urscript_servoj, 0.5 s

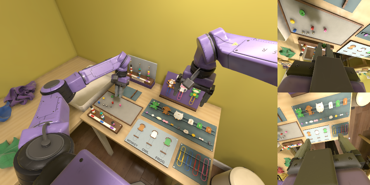R joints 134 1 57 77 114 93 -151, 488 38 286, 0 0 -100, 0 -100 0, 94. L joints 65 61 114 81 30 147 149, 466 402 102, -41 -6 -91, 15 -99 0, 16. Torso joints 770. Base. Camera 118 42 653, 57 36 -74, 53 -85 0
servoj([2.3442, 0.0221, 0.9955, 1.3508, 1.9863, 1.6177, -2.6375]) # right
rq_move(0) # right
servoj([1.1364, 1.0668, 1.9967, 1.4155, 0.5204, 2.5688, 2.5957]) # left
rq_move(212) # left
set_torso([0.770])
set_base([0.000, 0.000, 0.0000])

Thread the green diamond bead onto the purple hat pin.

servoj([2.3438, 0.0215, 0.9954, 1.3497, 1.9861, 1.6176, -2.6379]) # right
servoj([1.0975, 1.3095, 2.0635, 1.9298, 0.6441, 2.6392, 2.7236]) # left
rq_move(223) # left
set_base([0.000, 0.000, 0.0003])
